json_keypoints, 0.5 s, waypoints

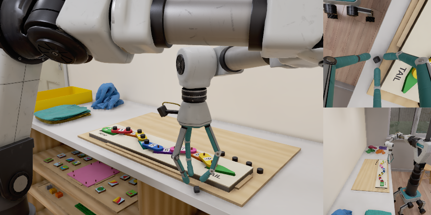R 296 -332 45, 0 0 -100, 90 -43 0, 32, tips 0 -23 200, 19 11 199, -19 11 199. Base. Camera -327 -532 409, 88 40 -26, 41 -91 -2
{"arm": {"points": [296.4, -332.4, 165.4, 272.7, -321.1, 45.4, 319.8, -343.4, 45.3], "thumb": [0.0, -23.0, 199.9], "index": [19.2, 11.1, 199.3], "middle": [-19.1, 11.3, 199.2]}, "base": [0.0, 0.0, 0.000]}

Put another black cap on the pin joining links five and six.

{"arm": {"points": [292.9, -335.8, 150.6, 267.6, -327.1, 30.7, 317.6, -343.9, 30.5], "index": [19.6, 10.8, 199.2], "middle": [-18.7, 11.2, 199.1]}, "base": [0.0, -0.1, 0.000]}
